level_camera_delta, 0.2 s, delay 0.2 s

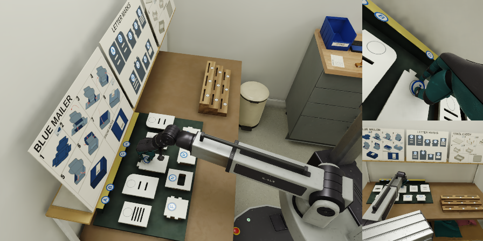R -136 1083 728, -3 100 2, -97 -4 25, 2, tips 15 32 122, 16 63 122, 7 36 87, -9 31 78, -18 32 70. Base. Camera 1139, 2 75 67, 100 -3 0

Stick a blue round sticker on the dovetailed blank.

R500504500500500500499t500500500i500499500m500500500r500500499l500500500 B500500500
